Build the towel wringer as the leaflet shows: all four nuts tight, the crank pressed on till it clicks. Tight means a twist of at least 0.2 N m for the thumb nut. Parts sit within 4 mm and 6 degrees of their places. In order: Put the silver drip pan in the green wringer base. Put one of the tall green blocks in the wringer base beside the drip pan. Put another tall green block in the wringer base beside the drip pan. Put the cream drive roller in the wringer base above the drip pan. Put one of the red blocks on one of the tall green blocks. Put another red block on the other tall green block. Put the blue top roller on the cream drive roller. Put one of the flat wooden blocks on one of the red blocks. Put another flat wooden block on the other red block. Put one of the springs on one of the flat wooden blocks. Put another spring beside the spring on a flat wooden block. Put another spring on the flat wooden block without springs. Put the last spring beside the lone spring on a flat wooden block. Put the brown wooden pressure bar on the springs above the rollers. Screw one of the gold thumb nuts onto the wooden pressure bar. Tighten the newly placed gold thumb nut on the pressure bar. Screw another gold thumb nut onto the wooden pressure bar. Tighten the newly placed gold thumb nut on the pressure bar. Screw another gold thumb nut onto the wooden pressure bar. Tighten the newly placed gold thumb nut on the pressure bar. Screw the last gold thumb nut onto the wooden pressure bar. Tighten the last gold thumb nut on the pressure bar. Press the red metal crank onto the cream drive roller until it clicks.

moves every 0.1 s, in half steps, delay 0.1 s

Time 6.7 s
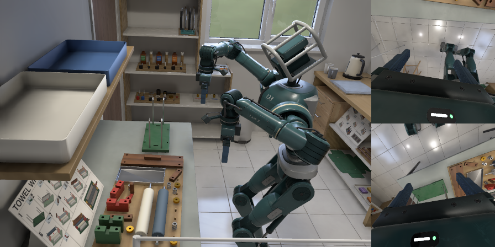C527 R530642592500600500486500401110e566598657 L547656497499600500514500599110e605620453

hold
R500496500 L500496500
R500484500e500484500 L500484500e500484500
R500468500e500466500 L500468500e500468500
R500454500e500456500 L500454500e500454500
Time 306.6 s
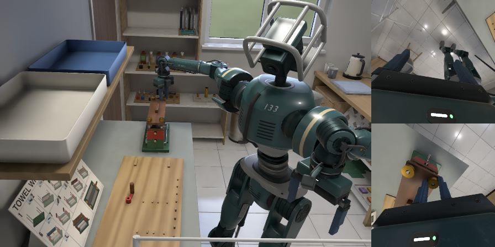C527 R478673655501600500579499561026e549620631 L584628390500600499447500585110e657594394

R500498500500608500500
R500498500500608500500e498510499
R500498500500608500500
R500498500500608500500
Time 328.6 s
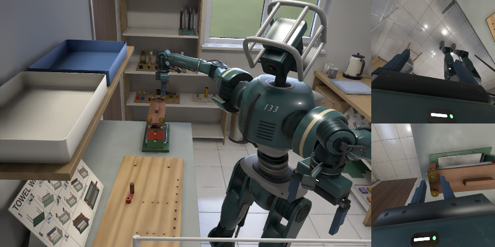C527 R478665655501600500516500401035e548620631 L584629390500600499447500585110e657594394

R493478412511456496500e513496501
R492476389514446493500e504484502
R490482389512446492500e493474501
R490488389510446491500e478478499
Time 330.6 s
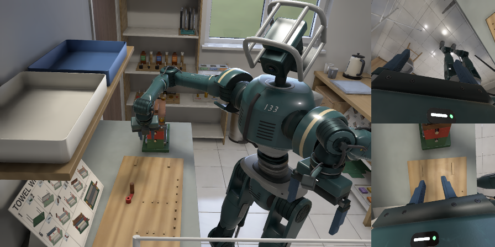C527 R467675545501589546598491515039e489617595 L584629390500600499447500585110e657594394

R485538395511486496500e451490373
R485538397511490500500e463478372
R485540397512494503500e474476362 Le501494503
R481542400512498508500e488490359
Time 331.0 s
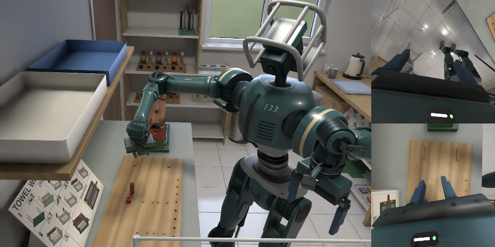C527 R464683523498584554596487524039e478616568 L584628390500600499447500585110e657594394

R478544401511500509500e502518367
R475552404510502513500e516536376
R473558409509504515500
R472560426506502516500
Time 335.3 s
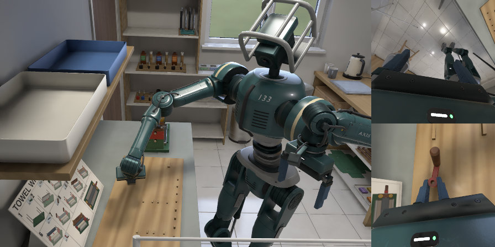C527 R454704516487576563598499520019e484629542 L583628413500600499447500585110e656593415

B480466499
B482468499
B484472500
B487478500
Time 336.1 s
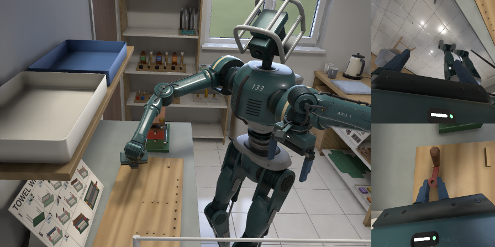C527 R453704540488576563598499520019e483629568 L582628437500600499447500585110e655593440

hold
hold
hold
hold
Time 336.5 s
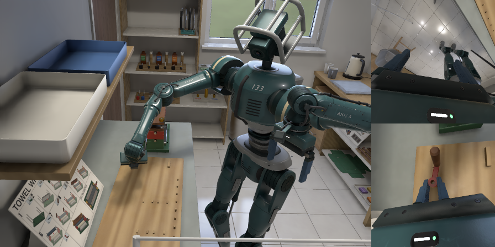C527 R453704540488576564598499520019e483629568 L582629436500600499447500585110e655593440

hold
hold
R495474531494494499500
R492450562486486498500
R490434581481486498500
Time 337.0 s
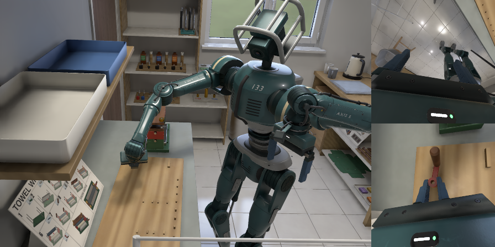C527 R453703542486577562598499522019e481627572 L582629436500600500447500585110e655593440

R493432584480488500500
R491430584481492504500
R491428585480494506500
R492430588481494504500
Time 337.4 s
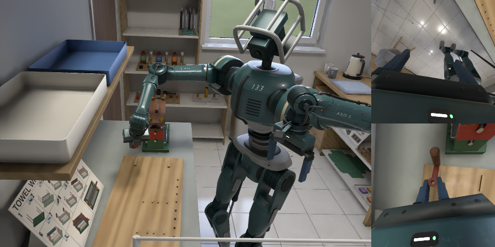C527 R451689559480585549595505531019e475614601 L582629436500600500447500585110e655593440

R493432589481496504500
R495436590480496506500
R495438590478496505500
R500440594479496504500
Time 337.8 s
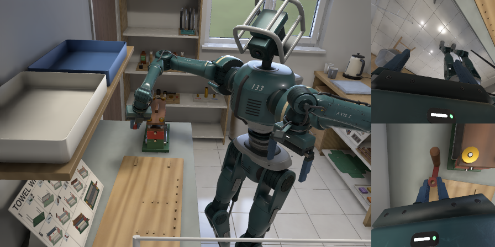C527 R449674578475591534593514533019e481607630 L582629436500600500447500585110e655593440

R507446597479496502500
R514452596480496500500
R520456598480498500500
R525462601481498498500
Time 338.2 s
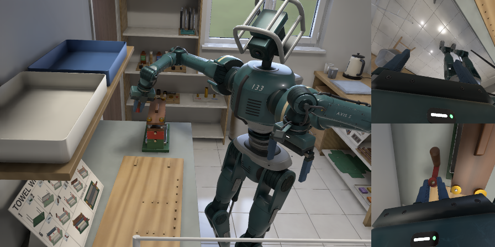C527 R450663598472594518592521533019e498610655 L582629436500600500447500585110e655593440

R527466602481498498500
R529468603481500498500e605554553
R532472602482500496500
R532476602480500496500
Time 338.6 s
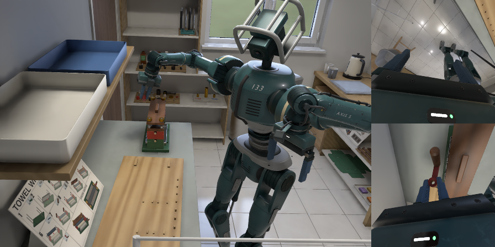C527 R456655619473596504592525531019e521619671 L582628436500600500447500585110e655593440

R533480604479500497500
R534486605479500497500e573542508
R535496603477498497500e567526506
R533512598473498497500e566518503
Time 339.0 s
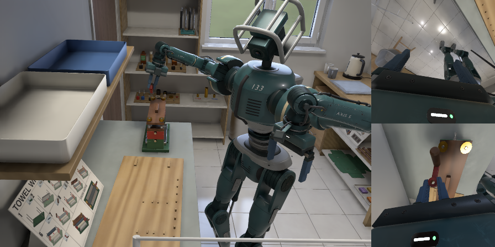C527 R463650641475596488592527527019e539629675 L582629436500600499447500585110e655593440

R533532593471500496500e557520499
R532554582467500496500e546528494
R530572570463500495500e535534491
R528586554460500496500e525534489
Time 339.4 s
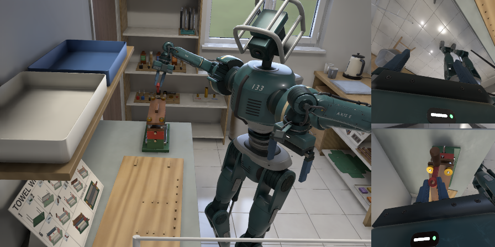C527 R470657661478592467593530521019e552634675 L582629436500600499447500585110e655593440

R527596538460498496500e514522493
R522600525460498497500e501518494
R517602516460500497500e485528489
R508596506461502498500e470538484
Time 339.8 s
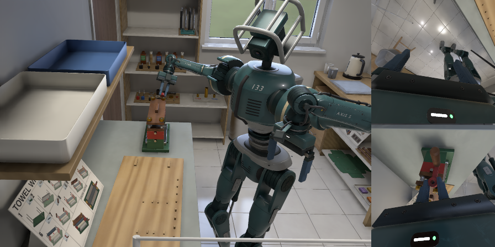C527 R476676670481578440594532513019e555640673 L582628436500600499447500585110e655593440

R501584498468500499500e460538482
R498554495478500499500
R499522497
hold
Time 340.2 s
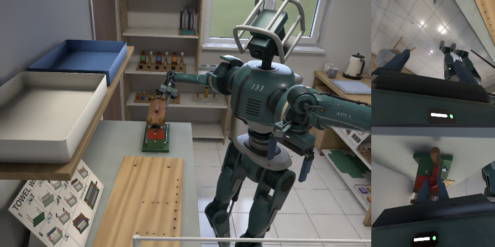C527 R477693670482561423594533504019e547647670 L582628436500600499447500585110e655593440

hold
hold
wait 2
R501500503
hold
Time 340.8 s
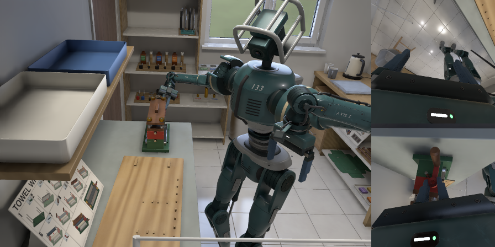C527 R477694670482561423594533504019e547647669 L582628436500600499447500585110e655593440

hold
hold
R490508498
R480518496499500502500
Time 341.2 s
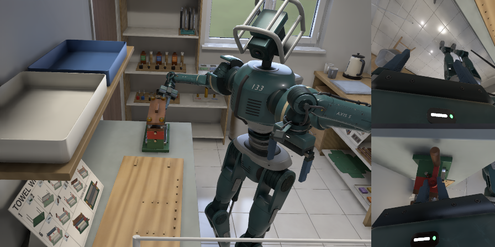C527 R477694670482561423594533504019e547647670 L582628436500600499447500585110e655593440

R476522496
R476522496
R476522494502500501500
R477520492501500503500
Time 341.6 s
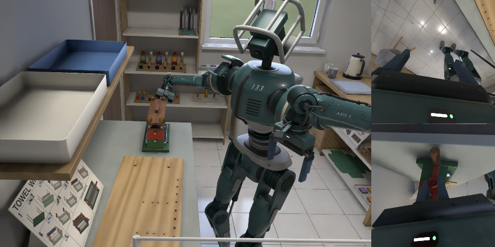C527 R472699669481561423594534504019e542648668 L582628436500600499447500585110e655593440

R486514492
R495506491
R499502488
R500500489
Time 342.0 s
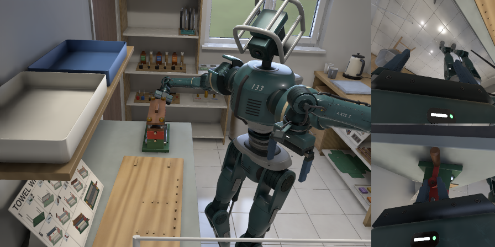C527 R469701667481561423594535504019e539649667 L582628436500600499447500585110e655593440

R500500489
R500498491
R501498494
hold
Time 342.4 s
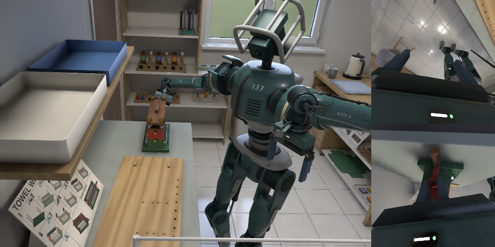C527 R469701665481561423594535504019e541650667 L582628436500600499447500585110e655593440

hold
hold
R500500491
R499500482
R500500480
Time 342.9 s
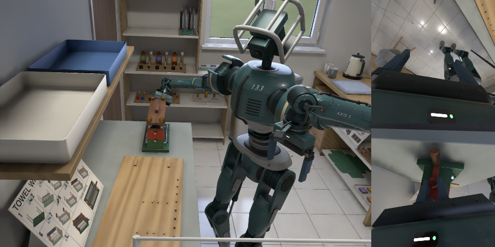C527 R469701664481561423594535504019e542650667 L582628436500600499447500585110e655593440

R501500483
R501500483
R501500483
R499500478
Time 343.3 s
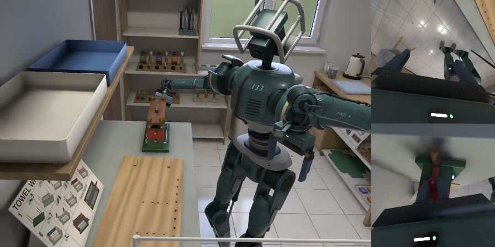C527 R470701661480561423594535504019e544651667 L582628437500600499447500585110e654593440

R501500474e509512495
R501500474e505512493
Re502510495
hold
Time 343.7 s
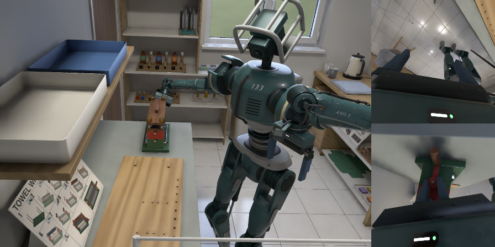C527 R470701661480562424594535504019e546652667 L582628437500600499447501585110e654593440

hold
R499498487
R499498497
R499498502
R497500507
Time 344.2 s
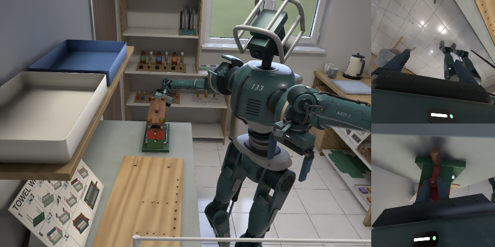C527 R470701661480562424594535504019e545652667 L582628436500600499447500585110e655593440

R498500510
R497500512
hold
hold
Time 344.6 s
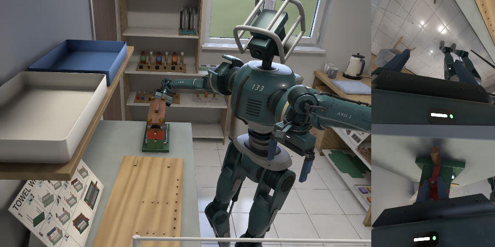C527 R470701662481561423594535505019e543651667 L582629436500600499447500585110e655593440

hold
R499500502
R499500497500502500515
R500500496
hold
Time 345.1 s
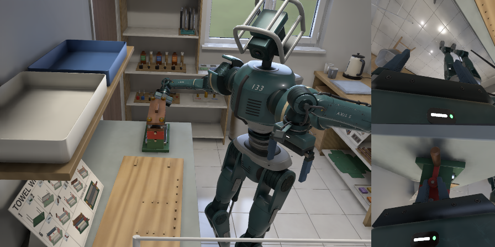C527 R469701662481561423594535504025e543651667 L582628436500600499447500585110e654593440

hold
R500500500
hold
hold
R507476529
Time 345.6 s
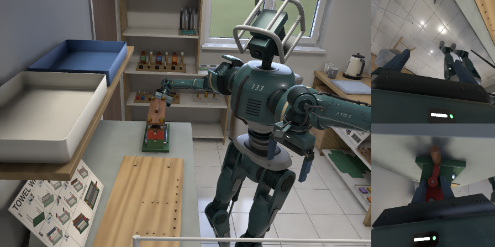C527 R469701661480561423594535504034e544652667 L582628436500600499447500585110e655593440

R513450554
R511428544
R503414517500498500500e511472514
R500406500e512476512
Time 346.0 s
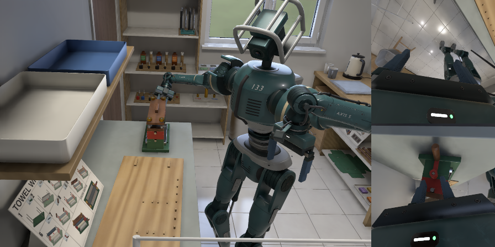C527 R471692669480561423594535504034e544646670 L582628436500600499447500585110e655593440

R501406498e515464515
R501406498e513452519
R500412500e508454517
R500444500e505472509
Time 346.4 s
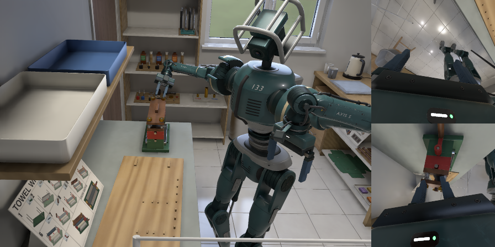C527 R471672669481561423594535504034e547639673 L582628436500600499447500585110e655593440

hold
hold
hold
hold
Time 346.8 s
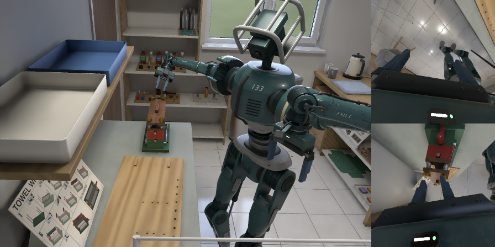C527 R471665669481561423594535504034e547635674 L582628436500600499447500585110e655593440

hold
hold
hold
hold
